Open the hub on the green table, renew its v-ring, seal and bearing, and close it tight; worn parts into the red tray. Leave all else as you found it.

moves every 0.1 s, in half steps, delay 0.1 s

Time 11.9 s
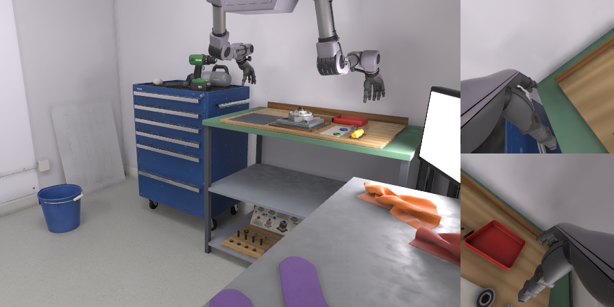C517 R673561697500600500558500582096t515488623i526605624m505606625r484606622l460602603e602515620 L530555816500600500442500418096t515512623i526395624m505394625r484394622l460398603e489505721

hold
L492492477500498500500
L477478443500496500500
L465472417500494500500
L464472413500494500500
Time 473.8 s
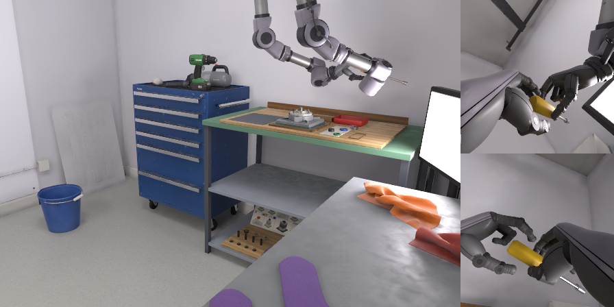C517 R660526655530534589541411521022t515527624i522564625m505564624r488542556l472540551e575489585 L653524660588526460487594532054t515488625i524419625m505418625r489460566l473462560e541492691

L500498496508504502500
hold
hold
hold
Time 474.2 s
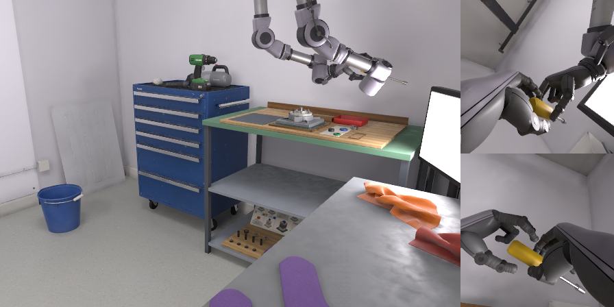C517 R660526655530534589541411521022t515527624i522564625m505564624r488542556l472540551e575489585 L653524659586529459487591538054t515488625i524419625m505418625r489460566l473462560e540492690

Lt500496500i500503500m500503500
Lt500495500i500505500m500505500
Lt500495500i500505500m500505500
Lt500496500i500505500m500505500
Lt500496500i500505500m500505500
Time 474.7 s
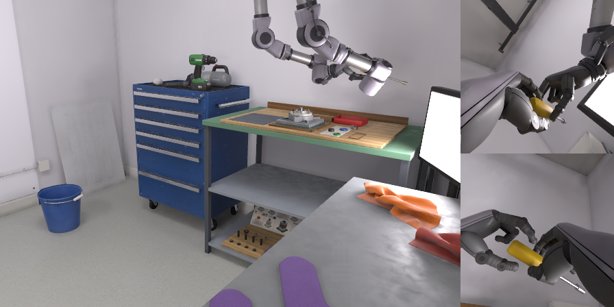C517 R660526655530534589541411521022t515527624i522564625m505564624r488542556l472540551e575489585 L653524659586529459487592538044t515483625i523424626m505424625r489460566l473462560e540492690

Lt500496500i499505500m500505500
Lt500496500i499505500m500505500
Lt500495500i499505500m500505500
Lt500495500i499506500m500505500
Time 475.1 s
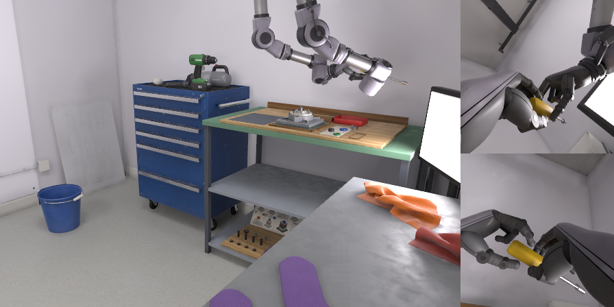C517 R660526655530534589541411521022t515527624i522564625m505564624r488542556l472540551e575489585 L653524659586529459487592538033t515478625i523430626m505430625r489460566l473462560e540492690

Lt500495500i499506500m500505500
Lt500500499i499506500m500505500
L500500500t500501500i499506500m500501500
Lt501489498i500504499m500503499
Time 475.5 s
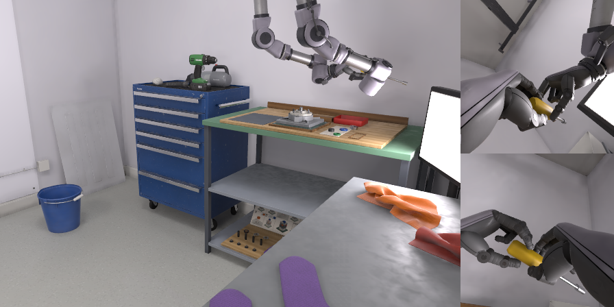C517 R660526655530534589541411521022t515527624i522564624m505564624r488542556l472540551e575489585 L653524659586529459487592538026t515477625i522437626m505435626r489460566l473462560e540492690

Lt503473492i499510496m500509496r500500497l500500498
Lt503468489i499513495m500513494
Li499515494r500500497l500500497
Lt503471490i499517494m500514494r500500497
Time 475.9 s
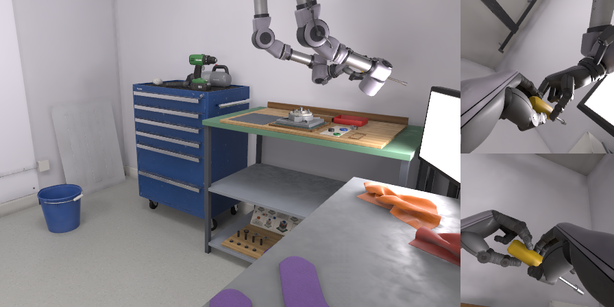C517 R660526655530534589541411521022t515527624i522564624m505564624r488542556l472540551e575489585 L653524659586529459487592538022t514473624i522436626m505436625r489460563l473462558e540492690

Lt504470489l500500498
Lm500515494r500500497l500500498
Lt504468488i499517494r500499497l500500498
Li499518493m500515493l500500498
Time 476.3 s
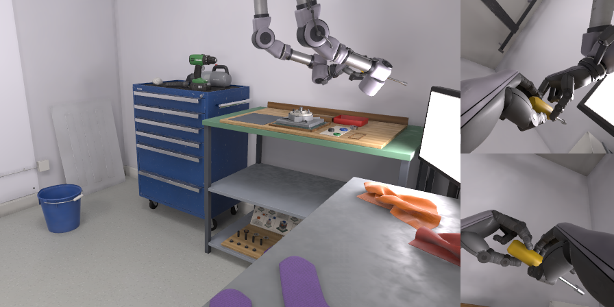C517 R660526655530534589541411521022t515527624i522564624m505564624r488542556l472540551e575489585 L653524659586529459487592538022t514473624i522437626m505436625r489460560l473462555e540492690

Rt503521494i499490498m500491497 Lt505466487m500516493r500499498l500499498
Rt499500500i500499500m500499500 Lt505466486i498519493r500499498l500499498
Rt500499500i500501500m500501500 Lt505465486l500499498
Lt505464485m500517492r500499499
Rt500501500i500501500m500501500 Li498520492r500499499l500499499
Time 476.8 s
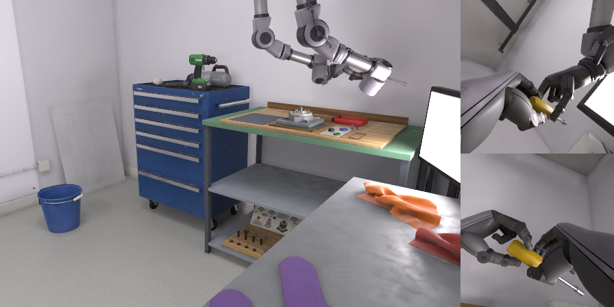C517 R660526655530534589541411521026t515524625i522565625m505565625r488542556l472540551e575489585 L653524659586529459487592538021t514473624i522437626m505436625r488458557l473461552e540492690

Rt500500499i500501500m500501500 Lt505463484
Rt500496499i500505500m500505500 Lt506463484i498521492m500518491l500499499
Rt500492499i501509500m500509500r500499505l500499504 Lt506462483
Rt500491500i501512500m500511500l501498505 Lm500519491
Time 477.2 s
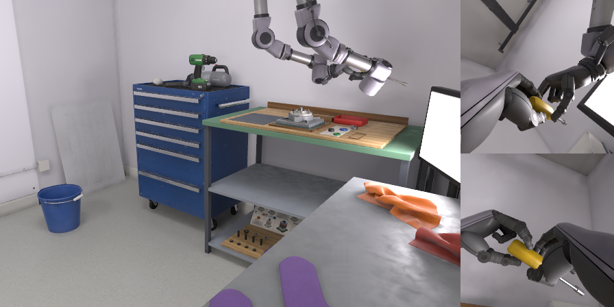C517 R660526655530534589541411521032t515522624i522569625m505569625r488542556l472539552e575489585 L653524659586529459487592538021t514472624i522437626m505436625r488457556l472460551e540492690

Rt500493501i501510501m500510501r500499505l500498505 Lt506461482i498522491
Rr500499505l500499504
Ri500502500m500502500r500499505l500500503
hold
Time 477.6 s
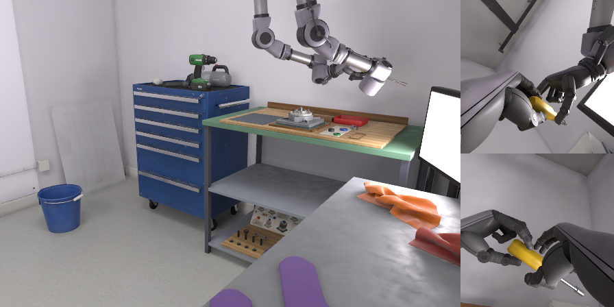C517 R660526655530534589541411521052t515513625i524580626m505580626r489540564l473537558e575489585 L653524659586529459487592538021t514472624i522436626m505436625r488457556l472460551e540492690

hold
hold
hold
B497497500
B491490500
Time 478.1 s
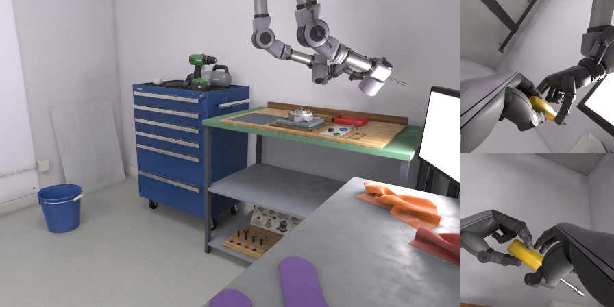C517 R660526655530534589541411521052t515513625i524580625m505580625r489540566l473538559e575489585 L653524659586529459487592538021t514472624i522436626m505436625r488457556l472460551e540492690

B483479500
B474469500
B467461500
B462456499
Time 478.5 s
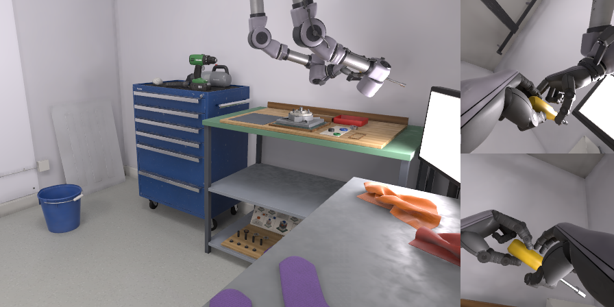C517 R654526644530534589541411521052t515513625i524580625m505580625r489540566l473538559e570489577 L646524648586529458487591538021t514472624i522436626m505436625r488457556l472460551e535492681

B460453499
B459453500
Lt507462483 B461455500
B465460500
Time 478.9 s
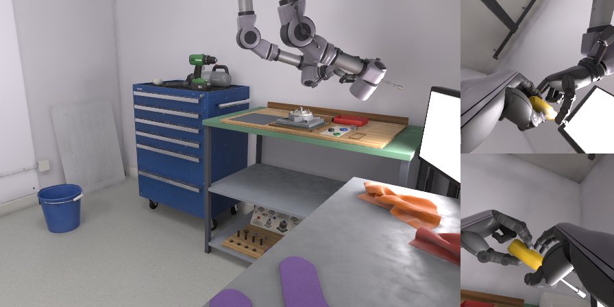C517 R640526622530534589541411521052t515513625i524580625m505580625r489540566l473538559e556489555 L633524626586529458487592538021t514472624i522436626m505436625r488457556l472460551e522492659

R500500500 B473468500
B481477500
B489487500
hold
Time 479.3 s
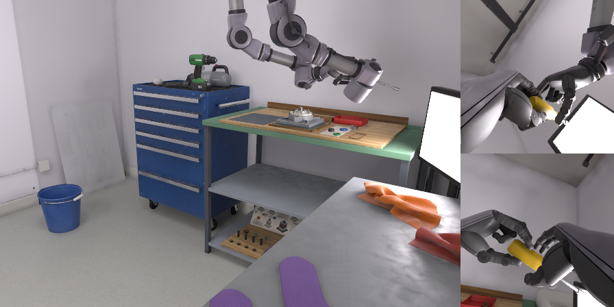C517 R631526607530534589541411521052t515513625i524580625m505580625r489540566l473538559e546489538 L624524611586529458487592538021t515472624i522436626m505437625r488457556l472460551e512492643

hold
hold
hold
hold
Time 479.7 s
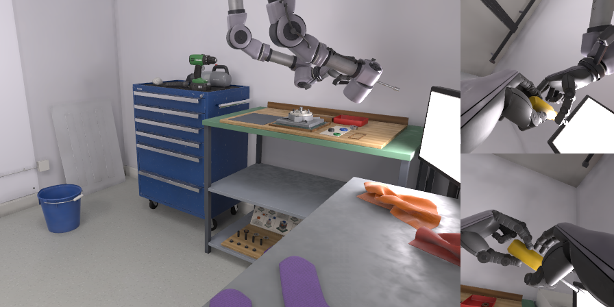C517 R631526607530534589541411521052t515513625i524580625m505580625r489540566l473538559e546489537 L624524611586529458487592538021t515472624i522436626m505437625r488457556l472460551e511492642

hold
R490488469
R480478438 L500500500
R473472424
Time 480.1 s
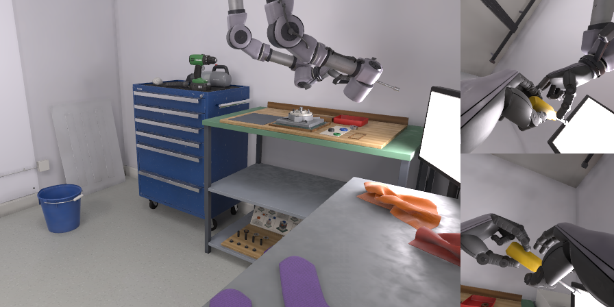C517 R630524603530534589541411521052t515513625i524580625m505580625r489540566l473538559e544490536 L624524611586529458487591538021t515472624i522436626m505437625r488457556l472460551e511492642

R475472425499502502500 L497500505501498503500
R479486416488510512500 L486494540501490518500
R480502405476520524500 L471490573500480533500
R481508403471526529500 L461488590499474541500
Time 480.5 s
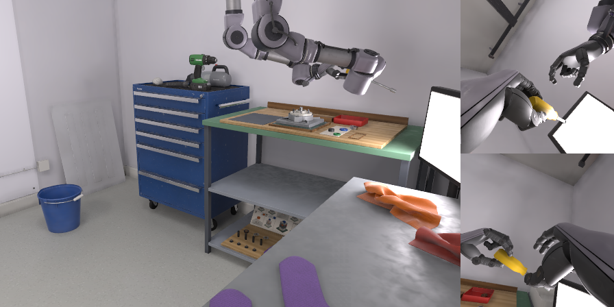C517 R626521585531542585547415525052t515513625i524580625m505580625r489540566l473538559e531492522 L622524616585537462478590538021t515472624i522436626m505437625r488457556l472460551e507492643

R484508400471530529500 L461484594500474542500
R488506402471530529500 L465484592500474542500
R487506404471528529500 L468484593501472540500
R488508402470528528500 L468484593500472539500
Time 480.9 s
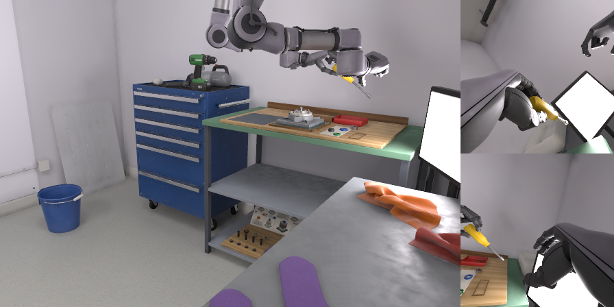C517 R622523564534566567569434529052t515513625i524580625m505580625r489540566l473538559e514489509 L613522636574562476445578531021t515472624i522436626m505437625r488457556l472460551e489491646

R490508398469530530500 L467482595501470540500
R489508400469530530500 L466484597502470543500t504462483i498523490
R490510398467530529500 L469484596502470543500
R490512398467530529500 L470486599502470543500
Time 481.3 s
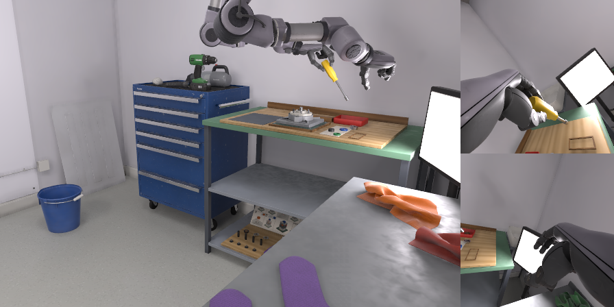C517 R619525542529585545587457526052t515513625i524580625m505580625r489540566l473538559e505486503 L606520656556582488420557518021t515472624i522437626m505437625r488457556l472460551e482489647

R490512398467530529500 L467488600502470543500
R491512399466530531500 L468488598502472543500
R490514398468530531500 L468488598502472543500
R490516397468530531500 L470490599501472545500
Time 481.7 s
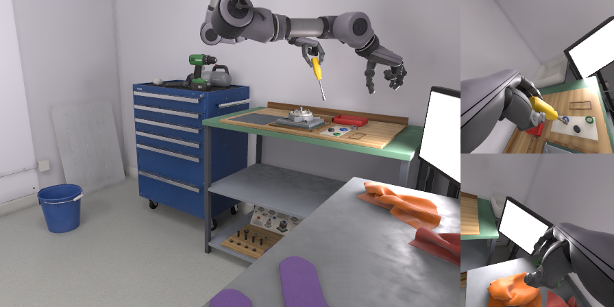C517 R616528519515597519597482513052t515513625i524580625m505580625r489540566l473538559e504482496 L598518677529596497404529501020t514472624i522437625m505437625r488457556l472460551e482487661

R490516403469526530500 L472498595501472545500
R494510436477518520500 L479528574503480532500
L485560546502488519500
L491562520
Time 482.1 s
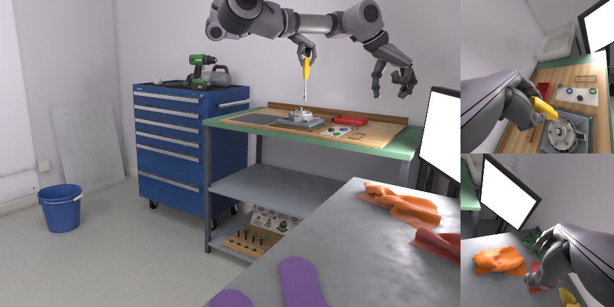C517 R614530503500600501600500499052t515513625i524580625m505580625r489540566l473538559e509479488 L592521694504600500401504485020t514472624i522437625m505437625r488457556l472460551e486482679

R501502498 L497538507t507462483
L499516502502500501500
hold
hold
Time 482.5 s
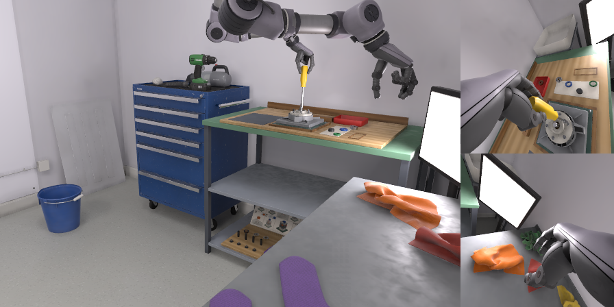C517 R614530502500600500600500499052t515513625i524580625m505580625r489540566l473538559e509480489 L591528696501600501401501484021t515472624i522437625m505437625r488457556l472460551e487483676

hold
hold
hold
L500500500
R501500503 L502500501
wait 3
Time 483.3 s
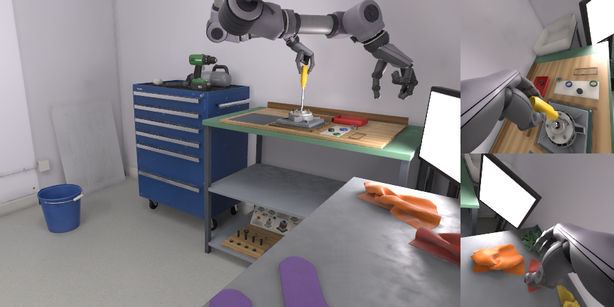C517 R614530503500600500600500499052t515513625i524580625m505580625r489540566l473538559e509480489 L591528696501600501401501484021t515472624i522437625m505437625r488457556l472460551e487483676

L499502497503542499500
L500506496504586500500
L499504502504606500500
L502504501500608500500
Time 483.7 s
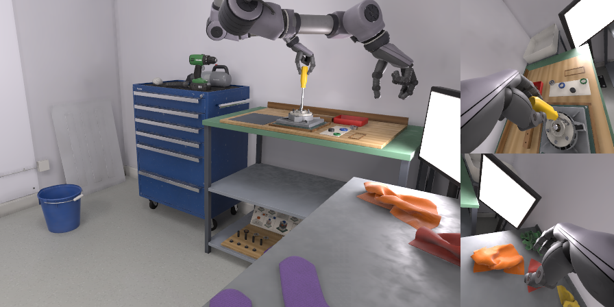C517 R614530503500600500600500499052t515513625i524580625m505580625r489540566l473538559e509480489 L591529696501600503401501513021t515472624i522437625m505437625r488457556l472460551e487480683

L501504503498604499500
L500504504498606499500
L500504504498608499500
L504502502497608501500
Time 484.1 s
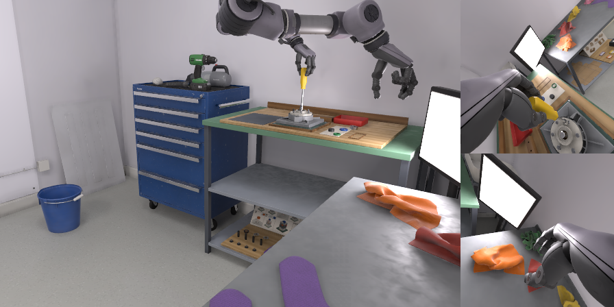C517 R614530503500600500600500499052t515513625i524580625m505580625r489540566l473538559e509480489 L591531696503600502438500578021t515472624i522437625m505437625r488457556l472460551e500474695

L502502501497608501500
L502500501499602502500
L500498500499564502500
L501498498499526502500
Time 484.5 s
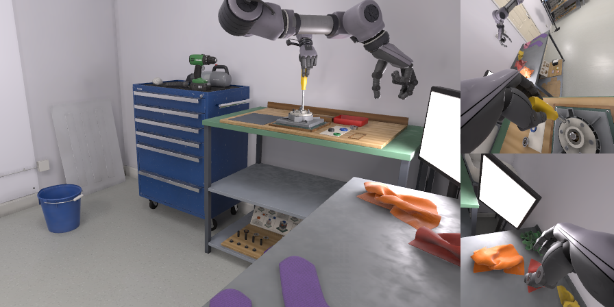C517 R614530503500600500600500499052t515513625i524580625m505580625r489540566l473538559e509480489 L591532697504600498509501600021t515472624i522437625m505437625r488457556l472460551e523476688

hold
L500500500501500503500
hold
hold
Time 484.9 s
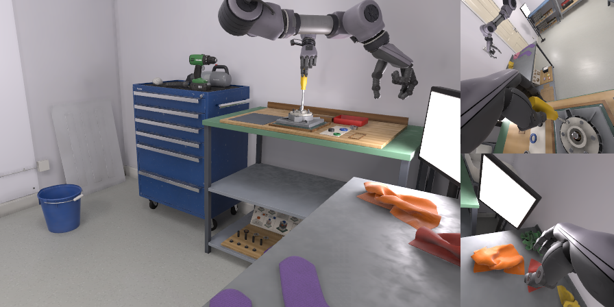C517 R614530503500600500600500499052t515513625i524580625m505580625r489540566l473538559e509480489 L591532696503600498520502598021t515472624i522437625m505437625r488457556l472460551e527476686

L500502500499500502500
L499504497498500504500
L499506497
L498506499
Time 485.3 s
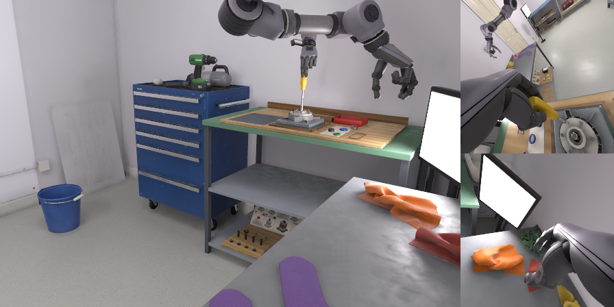C517 R614530503500600500600500499052t515513625i524580625m505580625r489540566l473538559e509480489 L591532696501600497520503598021t515472624i522437625m505437625r488457556l472460551e528476686

hold
L500502500
hold
hold
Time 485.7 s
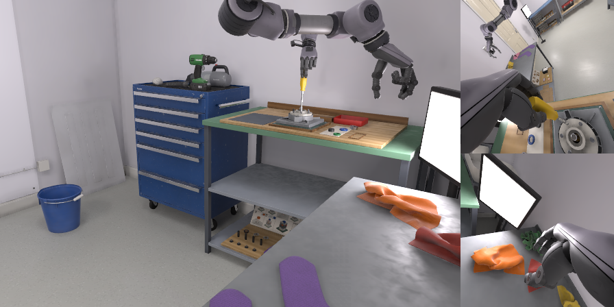C517 R614530503500600500600500499052t515513625i524580625m505580625r489540566l473538559e509480489 L591533696501600497520503598021t515472624i522437625m505437625r488457556l472460551e528477686

L500500500
L500502500
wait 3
L500500500
hold
L498504499
hold
hold
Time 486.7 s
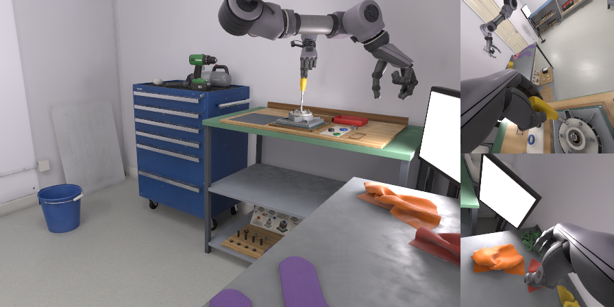C517 R614530503500600500600500499052t515513625i524580625m505580625r489540566l473538559e509480489 L591533696501600497520503598020t515472624i522437625m505437625r488457556l472460551e528477685

hold
L500504500500450500500
L500504500500400500500
L494504499498378499500
L497504497499380497500
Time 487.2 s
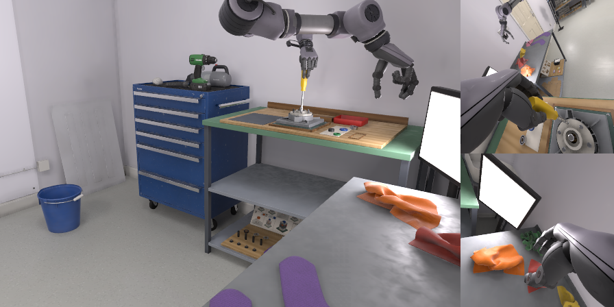C517 R614530503500600500600500499052t515513625i524580625m505580625r489540566l473538559e509480489 L591533696501600498485502599020t515472624i522437625m505437625r488457556l472460551e517476690

L499506497499378497500
L499506497499378497500
L498504495499380497500
L500504496499382497500
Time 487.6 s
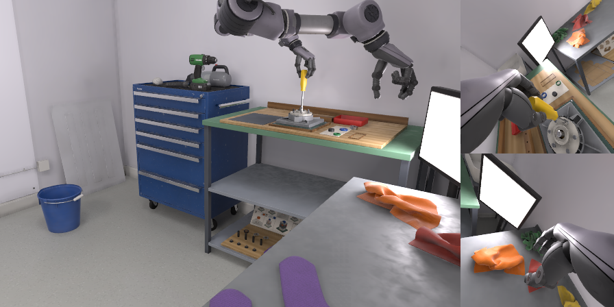C517 R614530503500600500600500499052t515513625i524580625m505580625r489540566l473538559e509480489 L591533696502600500414502551020t514472624i522437625m505437625r488457556l472460550e493476691

L501504498501380498500
L501504498501378498500
L501504498503378499500
L501504498503376499500
